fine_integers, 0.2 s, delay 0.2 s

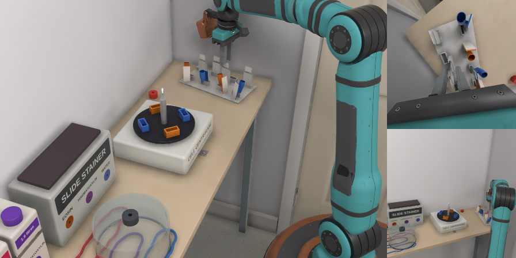R 488 -506 101, 0 0 -100, 50 86 0, 22. Camera 343 1014 943, 14 -79 -60, -99 -17 0
48755,-50617,10114,-8203,-30303,27,2198

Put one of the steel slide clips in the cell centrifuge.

48800,-50530,7873,-8130,-30322,16,2198
